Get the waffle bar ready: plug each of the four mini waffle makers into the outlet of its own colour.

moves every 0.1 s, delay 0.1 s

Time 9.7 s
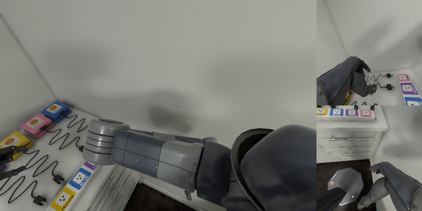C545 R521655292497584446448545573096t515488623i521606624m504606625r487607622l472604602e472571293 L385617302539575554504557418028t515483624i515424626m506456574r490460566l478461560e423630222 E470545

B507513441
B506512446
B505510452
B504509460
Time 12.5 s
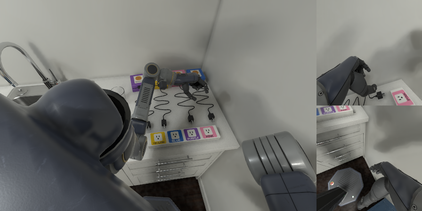C551 R566653223447584491560545567096t515488623i521606624m504606625r487607622l472604602e556569272 L547614358561575474421557478028t515483624i515424626m506456574r490460566l478461560e477628304 E548551

hold
L500507499499501505500
L500518500497502510500
L501533503495504515500
L501546504494505519500
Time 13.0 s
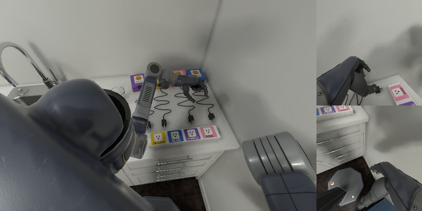C551 R566653224447584491560545567096t515488623i521606624m504606625r487607622l472604602e557569272 L547620358553580470415548478028t515483624i515424626m506456574r490460566l478461560e477627305 E548551

L500547505495505522500
L499543505495505522500
L500539505495505521500
L501537503495505519500
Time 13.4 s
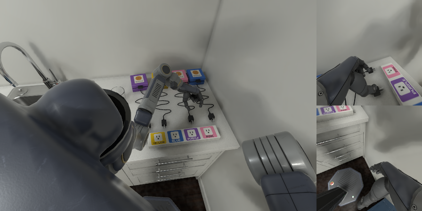C551 R566653223447584491560545567096t515488623i521606624m504606625r487607622l472604602e556569271 L546641361522588459403516483028t515483624i515424626m506456574r490460566l478461560e478624312 E548551

L501530501497503513500
L500521499
L500510498501500501500
L500502498
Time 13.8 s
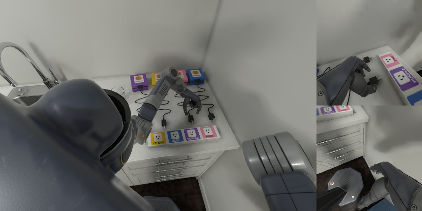C551 R566653223447584491560545567096t515488623i521606624m504606625r487607622l472604602e556569271 L545653361506589454401500486028t515483624i515424626m506456574r490460566l478461560e480621317 E548551

hold
L500499499500500500500
L500499499
L500500499
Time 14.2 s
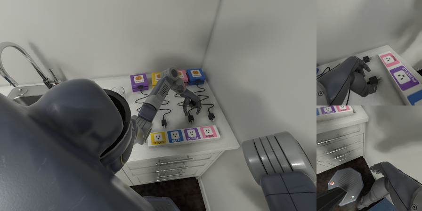C551 R566653223447584491560545567096t515488623i521606624m504606625r487607622l472604602e556569272 L546654361506589455401500487028t515483624i515424626m506456574r490460566l478461560e481621317 E548551

L500505499
L500512499t500499500i500502499
L500517498t500494500i500506499m500500499r500500499l501500499
L500519498t500496500i500504500m500500501r499500500l501500500
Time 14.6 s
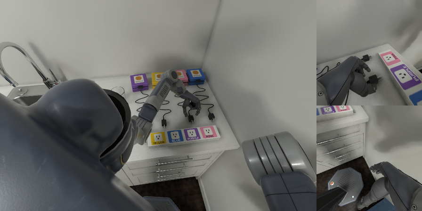C551 R566653223447584491560545567096t515488623i521606624m504606625r487607622l472604602e556569272 L546657361506589455401500487027t515483624i515425625m506456574r490460566l478461560e481621317 E548551

L499515498t500496500i500503500m500500499r500500499
L499509499t500490498i501510498m500500498r500500498l500500498
L500503499t500497500i500504500m500499500r501500500l500501500
Lt500491498i500509498m500500499r500500499l500500498
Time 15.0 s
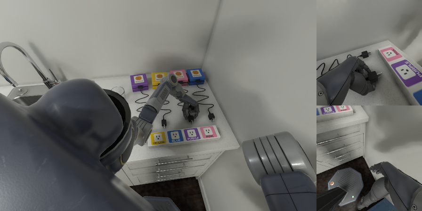C551 R566653223447584491560545567096t515488623i521606624m504606625r487607622l472604602e556569271 L546663361506589455401500487015t516474624i516433624m506457573r490460565l479461559e481621316 E548551

Lt499503501i499497501m500500502r500500501l500500501
Lt500494499i500505499m500501500
Lt501487497i502512497m500500497r500499498l500500498
Lt502480494i503520494m500500497r500500497l501500497
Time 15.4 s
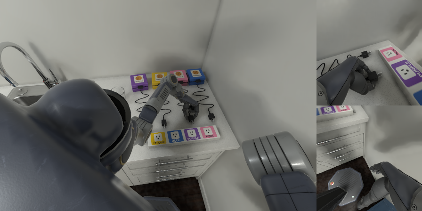C551 R566653223447584491560545567096t515488623i521606624m504606625r487607622l472604602e556569272 L546663361506589455401500487012t515473624i515434625m506457573r490460565l479461559e481621316 E548551

Lm500500497
Lt501482495m500500497r500500497l501499498
Lm500500497r500500497l501499498
Lm500500497l500500498
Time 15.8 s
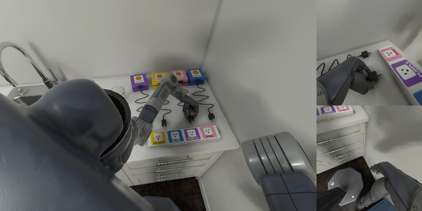C551 R566653223447584491560545567096t515488623i521606624m504606625r487607622l472604602e556569271 L546663361506589455401500487010t515471624i516436625m506457569r490460561l479460555e481621316 E548551

Lm500500497r500500497l500500498
hold
Lt502482495m500500497r500499497l500499498
hold
L501500499
Lm500499499r499499499l500499499
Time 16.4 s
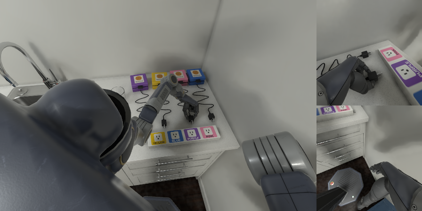C551 R566653223447584491560545567096t515488623i521606624m504606625r487607622l472604602e556569271 L546663361506589455401500487010t515471624i516436625m506457564r491459557l479459552e481621316 E548551

hold
hold
L500491497503501501500t502482494m500499499r500498499
L501483496506501501500
L502478494513500501500
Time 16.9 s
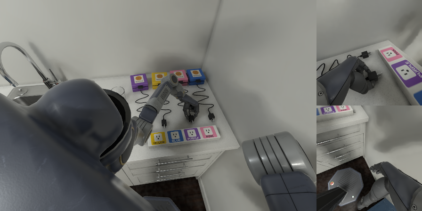C551 R566653223447584491560545567096t515488623i521606624m504606625r487607622l472604602e556569271 L546662361505590456401500487010t515471624i516436625m506455563r490458556l478458551e481621316 E548551

L504477491519500502500
L507479487521500503500
L509481485521501503500
L510483484522501503500
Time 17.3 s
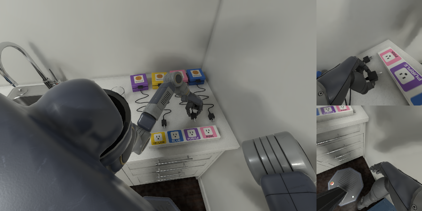C551 R566653223447584491560545567096t515488623i521606624m504606625r487607622l472604602e556569272 L548653359502598480401500487011t515471624i516436625m506455563r490457556l478458551e479626308 E548551

L511485482522500502500
L512487480522500502500
L513488479522501503500
L513490478521500503500
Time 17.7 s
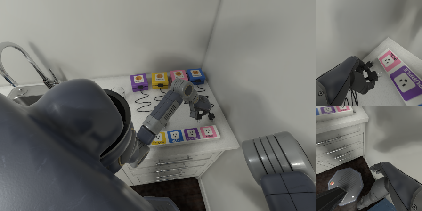C551 R566653223447584491560545567096t515488623i521606624m504606625r487607622l472604602e556569272 L552647353499599514401500488011t515471624i516436625m506455563r490457556l478458551e477630298 E548551

L513492478521500502500
L512493478522500502500
L511495479522500502500
L510497481522499502500
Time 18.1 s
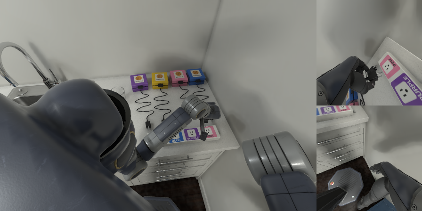C551 R566653224447584491560545567096t515488623i521606624m504606625r487607622l472604602e556569272 L558643345495589545401501488011t515471624i516436625m506455563r490457556l478458551e475632288 E548551

L509498483522499502500
L508500485522499503500
L506503488522499503500
L504505491522500502500
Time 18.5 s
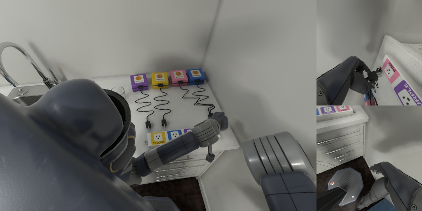C551 R566653224447584491560545567096t515488623i521606624m504606625r487607622l472604602e556569272 L562642339492570571401501487011t515471624i516436625m506455563r490457556l478458551e472633280 E548551

L502508493520500502500
L501510495514499502500
L500510497507500501500
L500506499503500500500
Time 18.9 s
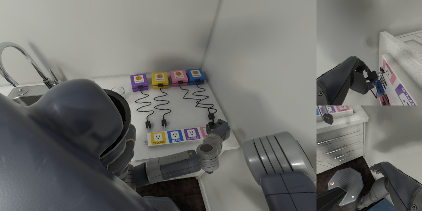C551 R566653224447584491560545567096t515488623i521606624m504606625r487607622l472604602e556569272 L564645336489548587401502487011t515471624i516436625m506455563r490457556l478458551e468633275 E548551

hold
hold
hold
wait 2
L498499500
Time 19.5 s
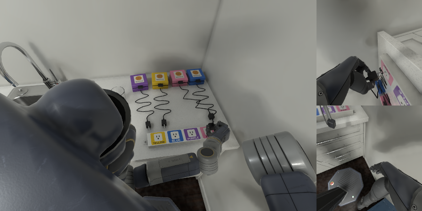C551 R566653224447584491560545567096t515488623i521606624m504606625r487607622l472604602e556569272 L564646336489545589401502487011t515471624i516436625m506455563r490457556l478458551e468633275 E548551

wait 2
L499500499
hold
L499500499
L499503499502501501500
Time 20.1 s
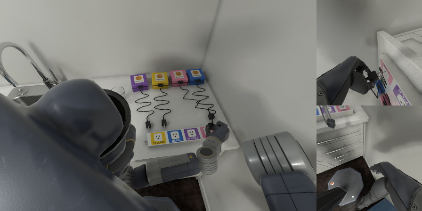C551 R566653224447584491560545567096t515488623i521606624m504606625r487607622l472604602e556569272 L564646336489545588401502487011t515471624i516436625m506455563r490457556l478458551e468633274 E548551

L498506498504502501500
L498507498
L499506499
L499506500501500500500
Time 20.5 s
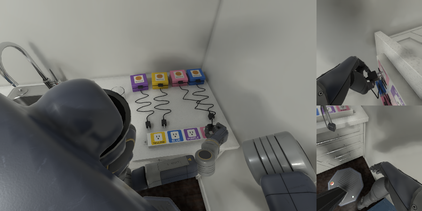C551 R566653224447584491560545567096t515488623i521606624m504606625r487607622l472604602e556569272 L563649336491542590401502489011t515471624i516436625m506455563r490457556l478458551e466632272 E548551

L499507499
L499506499t503482495
L499506499
L499504499
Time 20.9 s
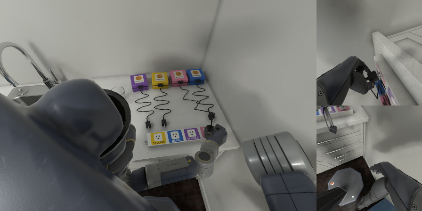C551 R566653224447584491560545567096t515488623i521606624m504606625r487607622l472604602e556569272 L563651336491541591401502489011t515471624i516436625m506455563r490457556l478458551e466632272 E548551

L499503499
hold
hold
Lt505478492i504522491
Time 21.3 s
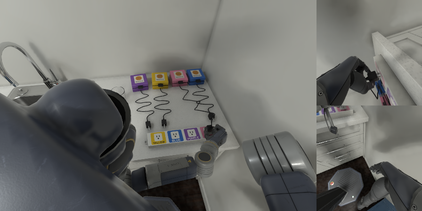C551 R566653224447584491560545567096t515488623i521606624m504606625r487607622l472604602e556569272 L564652336491541591401502489011t515471624i516436625m506455563r490457556l478458551e466632272 E548551

L499503500t506468486i506531485
L498505501500500499500t506467485i506533484
L496507502500500497500t506466485i506534483
L496508501500500496500i507534484
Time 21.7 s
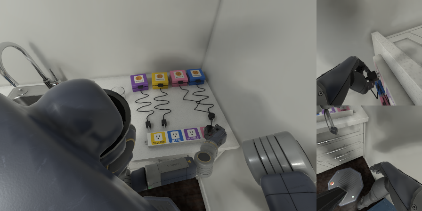C551 R566653224447584491560545567096t515488623i521606624m504606625r487607622l472604602e556569272 L563652336491541591401503489010t514470623i515436625m506455562r490457556l478458551e466632272 E548551

L496509500500500496500
L495511500500500497500
L495513500499499497500
L494515501499499497500
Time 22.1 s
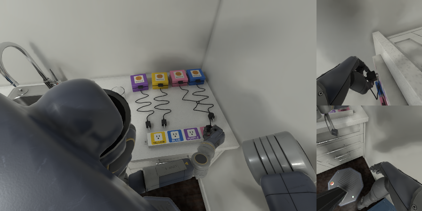C551 R566653224447584491560544567096t515488623i521606624m504606625r487607622l472604602e557569273 L563654337494540592401510490009t512468623i515434625m506455562r490457556l478458551e464632269 E548551

L493516501499500497500t507468486i507536483
L493517501499499497500e497498489
L493515502499499497500
L493514502
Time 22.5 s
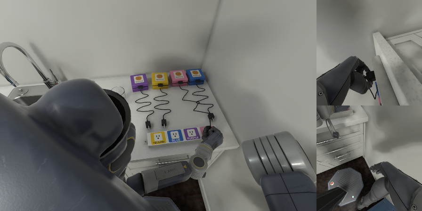C551 R566654224447584491560544567096t515488623i521606624m504606625r487607622l472604602e556569273 L562656337497539592402517490007t509466622i515432626m506455562r490457556l478458551e463631267 E548551

L494512503498499502500
L497506503497499508500
L500499503496499512500
L501496502497499512500
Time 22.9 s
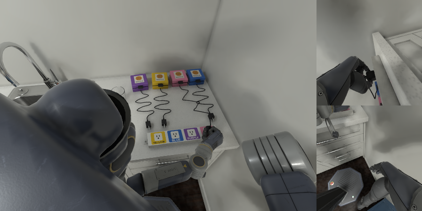C551 R566654224447584491560544567096t515488623i521606624m504606625r487607622l472604602e557569273 L562655337495540591401512490007t510465622i514432626m506455562r490457556l478458551e464631266 E548551

L501496502499499509500
L500497501
Lt503467485i506535484
hold
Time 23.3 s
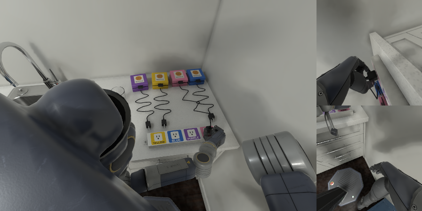C551 R566653224447584491560545567096t515488623i521606624m504606625r487607622l472604602e556569272 L563654336491541591401502489009t515468623i515434625m506455562r490457556l478458551e466632270 E548551

hold
Lt500482494i502519494
Lt499500500i499500500
L499499501500500501500t500502500i500499500
Lt500502500i500497500
Lt500503500i500497500
Lt500508500i500494500m500501503r500501502l500501501
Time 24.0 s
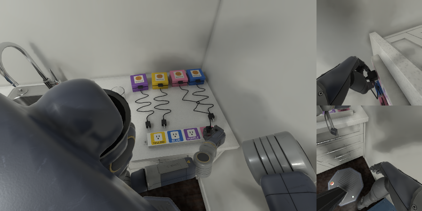C551 R566653224447584491560545567096t515488623i521606624m504606625r487607622l472604602e556569272 L563654336491541591401501489012t515471624i516431626m506455562r490457556l478458551e466632270 E548551

Lm500501506r500504504l500501504
Li500498500m500500507r500501505l500501503
Lm500500506r500501503l501501505
Lt500501501m500500505r500499505l500500503
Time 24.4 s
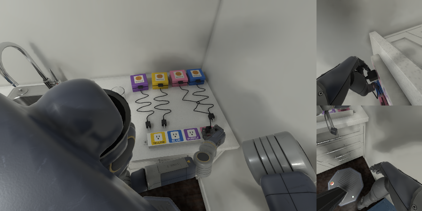C551 R566653224447584491560545567096t515488623i521606624m504606625r487607622l472604602e556569272 L563654337490541591401501489022t515478624i516426626m506456568r490460559l478460554e466632270 E548551

L501495495499500500500t500505501i499497500m500501504l500500503
L503488488498500500500l500500502
L505482488494499502500t500503500m500500502r500500502
L506481495486499504500
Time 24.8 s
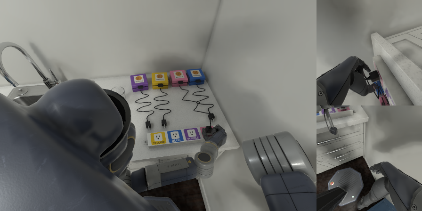C551 R566653224447584491560545567096t515488623i521606624m504606625r487607622l472604602e556569272 L563652334490543590401501489026t515482625i515425626m506457573r490459564l478460558e466632271 E548551

L507482503480499506500r500501501l501500501
L508483508478499507500r500501501
L509484513478498506500l500501501
L509485517477497504500l500501501
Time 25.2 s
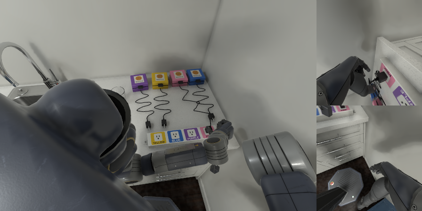C551 R566653224447584491560545567096t515488623i521606624m504606625r487607622l472604602e556569272 L566645335484563576401489488028t515483624i515424626m506456574r490459566l479460559e476632288 E548551

L509487519477496503500
L509489522478495502500
L508493526478495500500
L507496528478495498500
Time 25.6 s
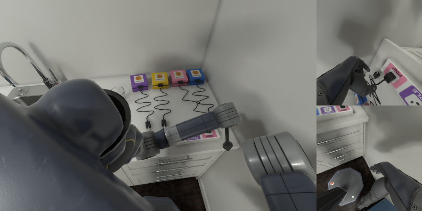C551 R566653224447584491560545567096t515488623i521606624m504606625r487607622l472604602e556569272 L570640342476583550403480488028t515483624i515424626m506456574r490460566l478461560e490625305 E548551

L506499528478495496500
L505502527478495494500
L503505525479496493500
L501508523480496491500
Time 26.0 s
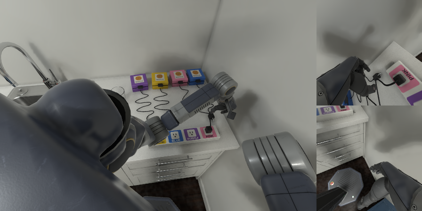C551 R566653223447584491560545567096t515488623i521606624m504606625r487607622l472604602e556569272 L574640354478596517403480487028t515483624i515424626m506456574r490460566l479461560e496618315 E548551

L500511520481496490500
L499514517481497489500
L499515513481498488500
L498515510482498488500
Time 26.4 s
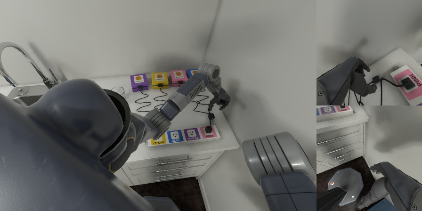C551 R566653223447584491560545567096t515488623i521606624m504606625r487607622l472604602e556569272 L575645362492599486401490487028t515483624i515424626m506456574r490460566l479461560e497614320 E548551

L498516507487499491500
L498516503494500496500
L499512500498500499500
hold
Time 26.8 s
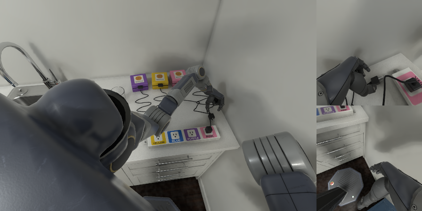C551 R566653223447584491560545567096t515488623i521606624m504606625r487607622l472604602e556569271 L575652365505594466401500486028t515483624i515424626m506456574r490460566l479461560e498613322 E548551

L499500499
hold
hold
L500506498
